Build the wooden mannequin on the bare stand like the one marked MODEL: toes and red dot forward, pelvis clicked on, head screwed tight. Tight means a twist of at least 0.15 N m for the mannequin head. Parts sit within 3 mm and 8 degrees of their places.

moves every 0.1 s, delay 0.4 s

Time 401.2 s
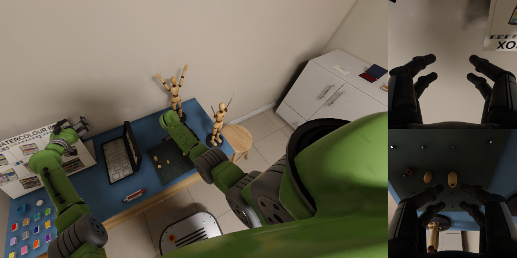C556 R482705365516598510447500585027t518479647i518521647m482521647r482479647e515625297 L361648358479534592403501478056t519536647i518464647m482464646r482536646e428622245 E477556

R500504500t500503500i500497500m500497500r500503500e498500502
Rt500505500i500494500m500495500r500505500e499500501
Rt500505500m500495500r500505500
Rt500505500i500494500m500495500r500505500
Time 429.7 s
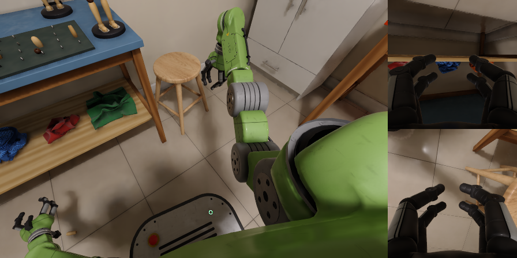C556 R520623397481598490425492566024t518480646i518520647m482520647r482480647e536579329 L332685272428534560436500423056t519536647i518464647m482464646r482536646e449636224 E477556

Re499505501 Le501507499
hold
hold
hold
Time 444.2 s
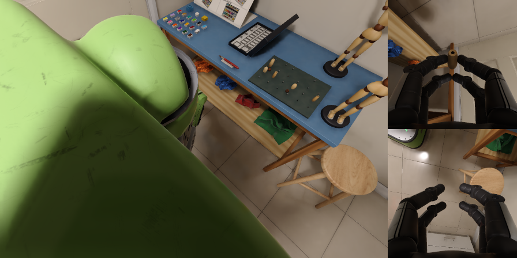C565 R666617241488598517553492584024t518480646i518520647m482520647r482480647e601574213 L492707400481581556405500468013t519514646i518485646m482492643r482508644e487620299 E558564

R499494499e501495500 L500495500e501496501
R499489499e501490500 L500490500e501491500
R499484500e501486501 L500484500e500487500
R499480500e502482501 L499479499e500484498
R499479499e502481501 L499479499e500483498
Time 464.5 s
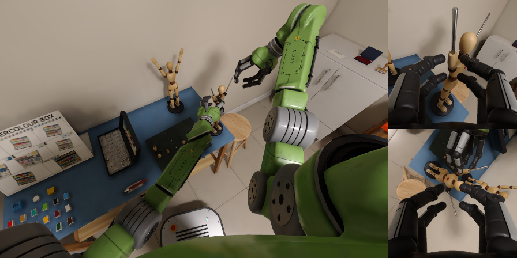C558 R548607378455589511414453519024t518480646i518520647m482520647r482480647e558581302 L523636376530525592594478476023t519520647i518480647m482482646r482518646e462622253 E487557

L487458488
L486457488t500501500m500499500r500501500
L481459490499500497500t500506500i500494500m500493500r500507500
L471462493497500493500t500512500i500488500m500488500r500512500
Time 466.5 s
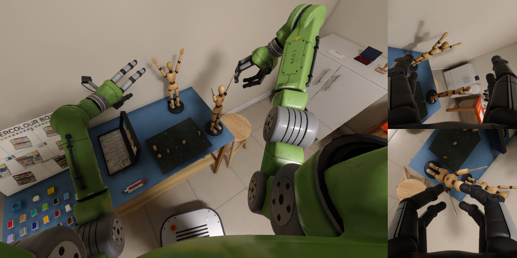C558 R548607378455589511414453519024t518480646i518520647m482520647r482480647e558581303 L437600367537523590555416499126t519575647i518426646m482426647r482574647e444610243 E487557

L455496488
L469496492
L483497495
hold
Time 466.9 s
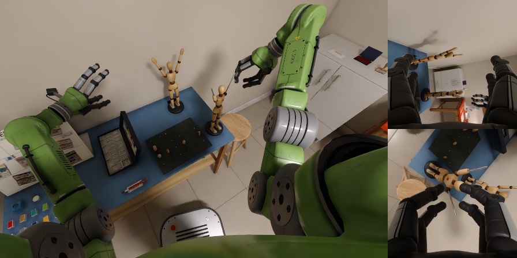C558 R548607378455589511414453519024t518480646i518520647m482520647r482480647e558581303 L411600361538519590536407504126t519574647i518426646m482426647r482574647e437609247 E487557

hold
L501499499
hold
R498499495504500499500
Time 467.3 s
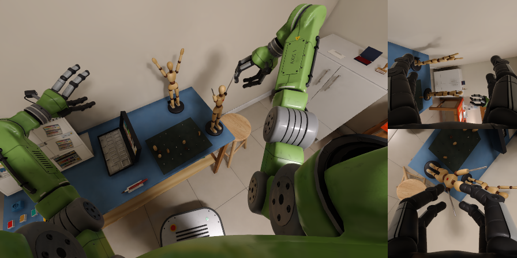C558 R548607378455589511414454519024t518480646i518520647m482520647r482480647e558581302 L399599358539519590535406505126t519574647i518426646m482426647r482574647e430607250 E487557

R496498489509500498500
R494497481515500496500
R494495475519500495500
R494493473519500495500
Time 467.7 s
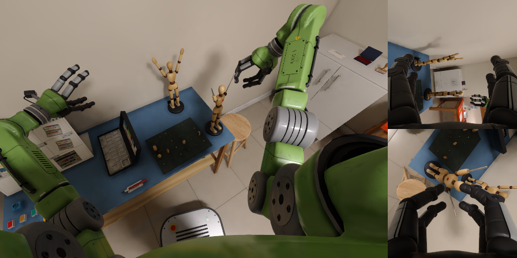C558 R548607378455589511414454519024t518480646i518520647m482520647r482480647e558581303 L399599358538519590535406505126t519574647i518426646m482426647r482574647e429607250 E487557

R495493478514500496500
R497495487508499497500
R499499495503499499500
R500500499
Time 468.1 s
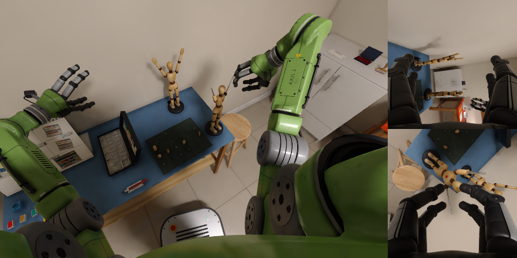C558 R546605371460586531411455509024t518480646i518520647m482520647r482480647e555592292 L399599358538519590535406505126t519574647i518426646m482426647r482574647e429607250 E487557

hold
hold
hold
B500500501
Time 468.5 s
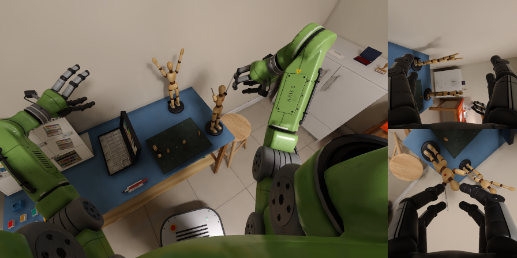C557 R545604367463584541409458504024t518480646i518520647m482520647r482480647e553600284 L399600359538519590535406505126t519574647i518426646m482426647r482574647e429607251 E487557

B499503510
B498508527
B496514546
B494517558
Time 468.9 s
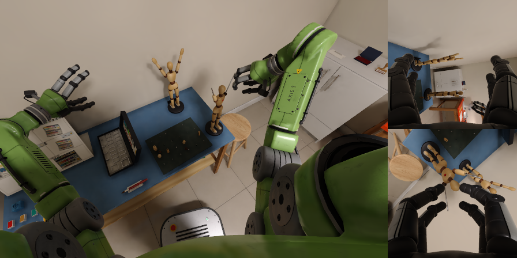C558 R545603367463584540410458504024t518480646i518520647m482520647r482480647e553600284 L399599358538519590535406505126t519574647i518426646m482426647r482574647e429607250 E487557

B493519564
B493519563
B495516554
B496511539
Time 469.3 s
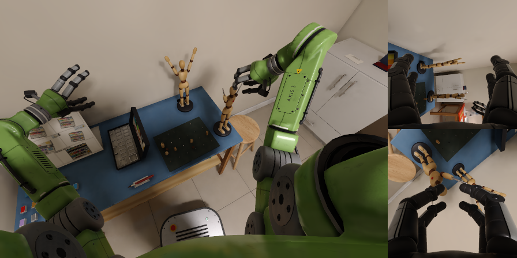C558 R544604366462584540410457504024t518480646i518520647m482520647r482480647e553600283 L399599358538520590535407505126t519574647i518426646m482426647r482574647e429607252 E487557

B498505520
hold
hold
hold
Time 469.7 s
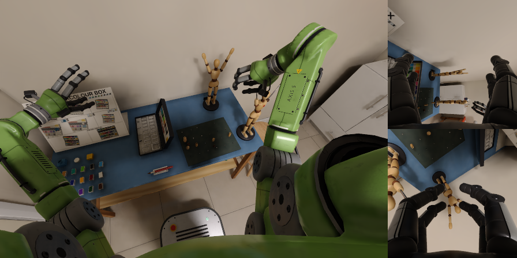C557 R545603367463584540409458504024t518480646i518520647m482520647r482480647e556600284 L400600359539519590534406505126t519574647i518426646m482426647r482574647e432607252 E487557

hold
hold
hold
hold
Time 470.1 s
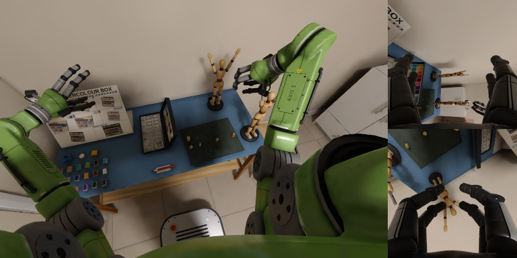C558 R545604367463584540410458504024t518480646i518520647m482520647r482480647e552600284 L399599359538519590535406505126t519574647i518426646m482426647r482574647e429607250 E487557

hold
hold
R501501499 L501501499
R500506499e500507500 L500506499e500507500
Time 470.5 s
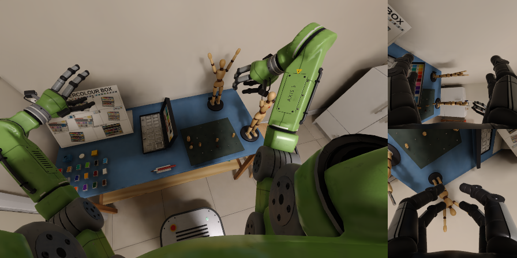C557 R545603367463584540409458504024t518480646i518520647m482520647r482480647e553600284 L399600359538519590535406505126t519574647i518426646m482426647r482574647e430607251 E487557

R500515498e500516500 L500515498e500515500
R500523498e500523500 L500523499e500522500
R500526499e500526500 L500526499e500524500
R500526500e500526500 L500526499e500525500
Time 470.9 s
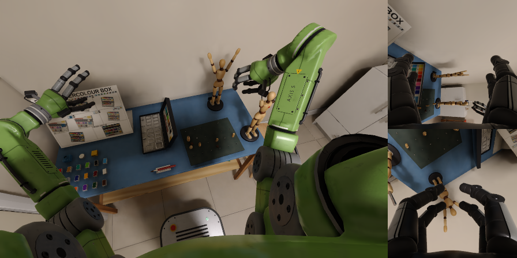C558 R545604367463584540410458504024t518480646i518520647m482520647r482480647e553600284 L399600358538519590535406505126t519574647i518426646m482426647r482574647e429607250 E487557

R500522499e500523501 L501521499e500524501
R501514499e500517502 L501513499e499519501
L500505499
hold
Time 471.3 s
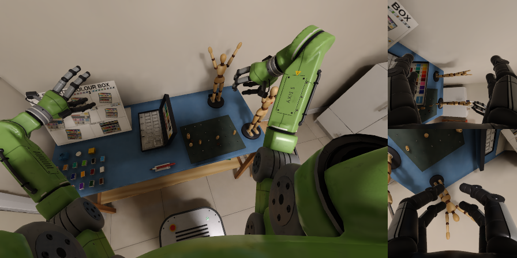C558 R545605367463584540410458504024t518480646i518520647m482520647r482480647e553600284 L399601359538519590535406505126t519574647i518426646m482426647r482574647e430606250 E487557

R500499498
hold
hold
R493511500499496498500t500499500i500501500m500501500r500499500e498508503 Le500499501
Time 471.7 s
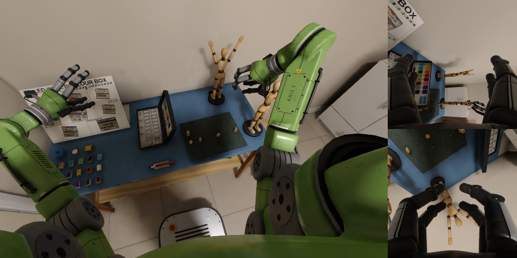C558 R545604367463584540410458504024t518480646i518520647m482520647r482480647e553601284 L399600359538519590535406505126t519574647i518426646m482426647r482574647e429607250 E487557

R484524500498490496500e495516505 Le500498500
R474538499498479494500
R467546498498467491500
R462553496498460489500
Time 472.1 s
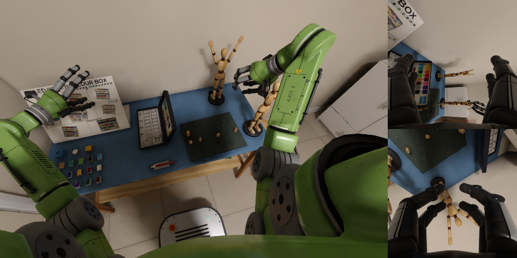C558 R545604367463584540409458504024t518480646i518520647m482520647r482480647e553601284 L399600359538519590535406505126t519574647i518426646m482426647r482574647e429607251 E487557

R460554495500458488500
R458555494502457489500
R457554495503457489500
R456554495505457490500
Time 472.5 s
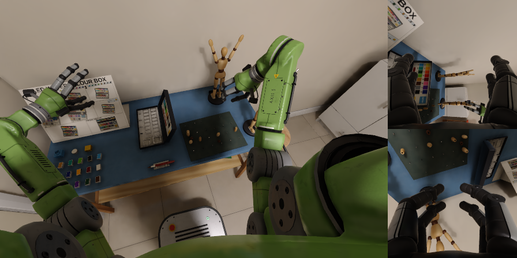C558 R533620366461589523410467473026t518479647i518521647m482521647r482479647e550604286 L399598359538519590535406505126t519574647i518426646m482426647r482574647e429605250 E487557

R456553496507458490500
R455553497509458492500
R454551498510459493500 L501499498
R456548500509463496500
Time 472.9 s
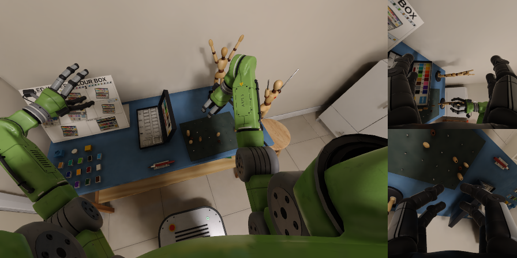C558 R516643364468595503438481424026t518479647i518521647m482521647r482479647e543606288 L399599359538519590535406505126t519574647i518426646m482426647r482574647e430605250 E487557

R460543501507471498500
R471533501504483500500
R483523501
R494511500
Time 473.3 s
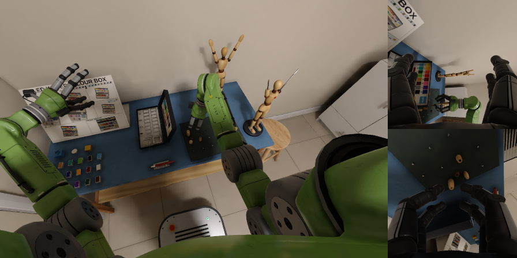C558 R498665362480598497491495400026t518479647i518521647m482521647r482479647e535612291 L399599358538519590535406505126t519574647i518426646m482426647r482574647e430605250 E487557

hold
hold
R501499500
hold
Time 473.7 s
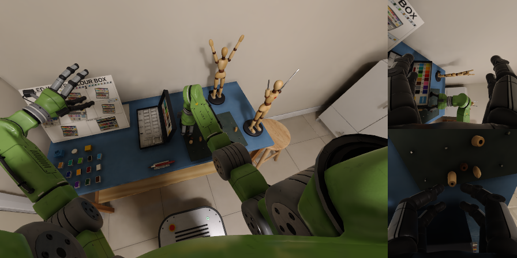C558 R487678363482598497513499401026t518479647i518521647m482521647r482479647e529615294 L399599358538519590535406505126t519574647i518426646m482426647r482574647e430605250 E487557

R501503499
R502509498
R502512498
R501512499
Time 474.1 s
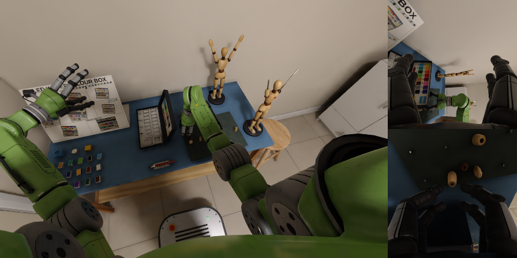C558 R487678363481598498512500401026t518479647i518521647m482521647r482479647e529616294 L399598358538519590535406505126t519574647i518426646m482426647r482574647e430605250 E487557

R501510499
R501507499
Rt500505500i500494500m500495500r500505500
Rt500510500
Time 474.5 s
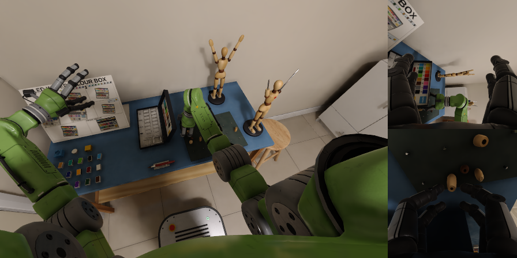C558 R487681363481598497512500401026t518479647i518521647m482521647r482479647e529617293 L399599358538519590535406505126t519574647i518426646m482426647r482574647e430605250 E487557

Rt500505500m500495500r500505500
R501500500t500505500i500494500m500495500r500505500
Rt500501500i500498500m500497500r500503500
Rt500506498i500493497m500494498r500506498
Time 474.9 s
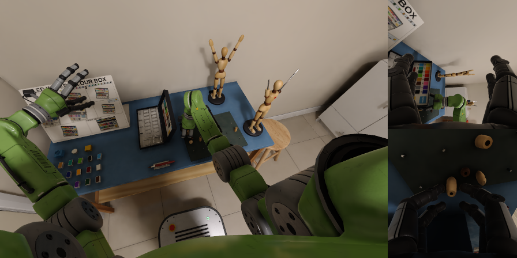C558 R487684363481598497512500401022t518481647i518519647m482519647r482481647e529618293 L399599358538519590535406505126t519574647i518426646m482426647r482574647e430605250 E487557

Rt500510496i500487494m500489495r500511495
Rt500513494i500483492m500486493r500514493
R500497499
R500493499t500513495i500483493m500492497r500508497
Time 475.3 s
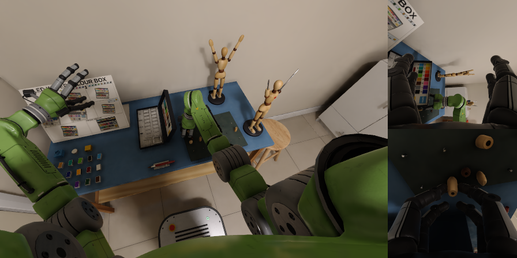C558 R487684363481598498512500401015t518485647i518516648m482514647r482486647e529618293 L399599358538519590535406505126t519574647i518426646m482426647r482574647e430605250 E487557

R501486499
R501481499
R501475499
R501469499
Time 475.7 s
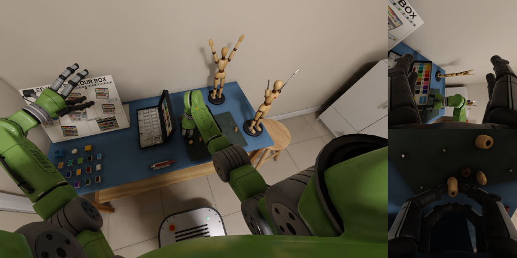C558 R487684363481598498512500401012t518487646i518515646m482506643r482494643e529618293 L399599358538519590535406505126t519574647i518426646m482426647r482574647e430605250 E487557

R501469499
R500476499
R500486499
hold
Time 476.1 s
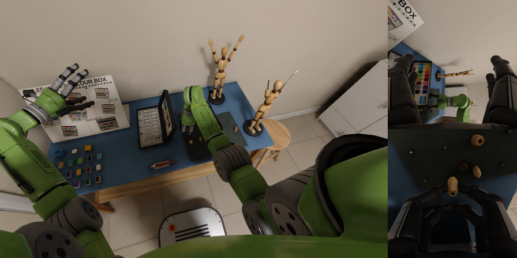C558 R487675363481598498512500401012t518487647i518515646m482506644r482494644e529616293 L399599358538519590535406505126t519574647i518426646m482426647r482574647e430605250 E487557

hold
hold
R501499499
hold
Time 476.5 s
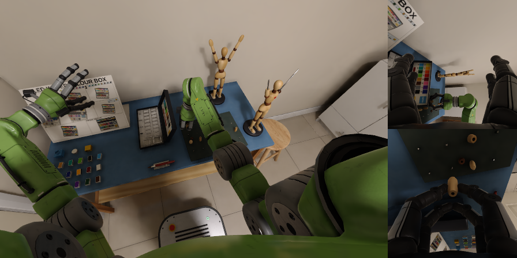C558 R487667363481598498512500401012t518487647i518515646m482506644r482494644e529613293 L399599358538519590535406505126t519574647i518426646m482426647r482574647e430605250 E487557

R501495499e500496500 L501495499e499498501
R501488499e500491500 L501489499e499493501
R501482499e500487501 L501482499e499488501
R501484499e500487501 L501483499e499487501
R501487499e500488501 L501486499e499488501
R501488499e500488501 L501488499e500489501
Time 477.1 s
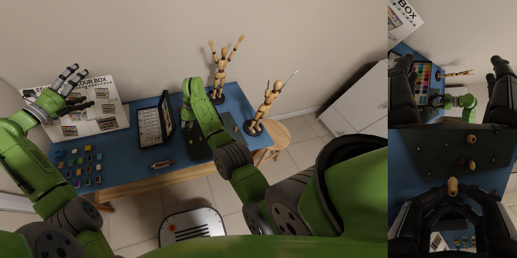C558 R487667363481598498512500401012t518487647i518515646m482506644r482494644e529612293 L399598358538519590535406505126t519574647i518426646m482426647r482574647e430605250 E487557

R501487500e500488501 L501487499e500488500
R501488499e500488500 L501488499e500488500
R501488499e500488500 L501487499e500488500
R500487499e500487500 L501486499e500488501
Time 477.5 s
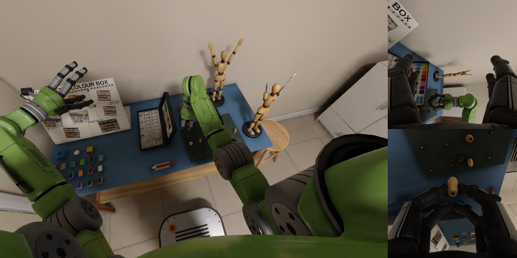C558 R487665363481598498512500401012t518487647i518515646m482506644r482494644e529612293 L399597358538519590535406505126t519574647i518426646m482426647r482574647e429605251 E487557

R500487499e500487501 L501486499e500488501
R501487499e500487501 L501487499e500488500
R501488499e500488500 L501488499e500488500
R501487500e500488501 L501487499e500488500
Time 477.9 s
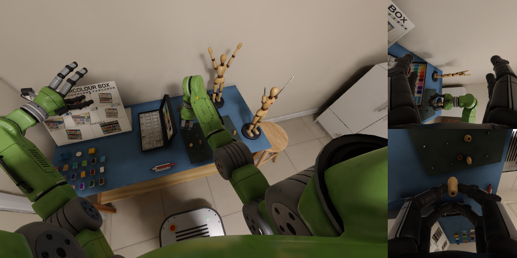C558 R487665363481598498512500401012t518487647i518515646m482506644r482494644e529612293 L399597358538519590535406505126t519574647i518426646m482426647r482574647e430605250 E487557

R501488499e500489501 L501488499e500488500
R501487499e500488500 L501487499e500488500
R501487499e500488500 L501487499e500488500
R501487499e500488501 L501487499e500489501
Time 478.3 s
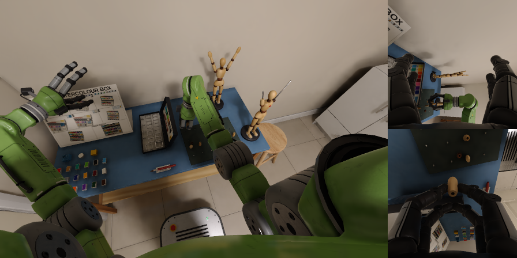C558 R487665363481598498512500401012t518487647i518515646m482506644r482494644e529612293 L399597358538519590535406505126t519574647i518426646m482426647r482574647e430605250 E487557

R501489499e500489500 L501489499e500490500
R501489499e500489500 L501488499e500489500
R501489499e500489501 L501488499e500489500
R501488500e500488501 L501488499e500489500
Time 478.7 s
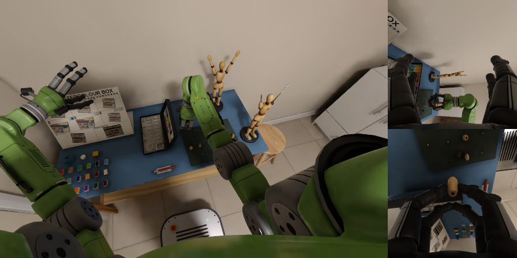C558 R487665363481598498512500401012t518487647i518515646m482506644r482494644e529612293 L399597358538519590535406505126t519574647i518426646m482426647r482574647e430605250 E487557

R501488499e500488501 L502488499e500489500
R501491499e500489500 L502491499e500490500
Re500493500 Le501493500
L501499498
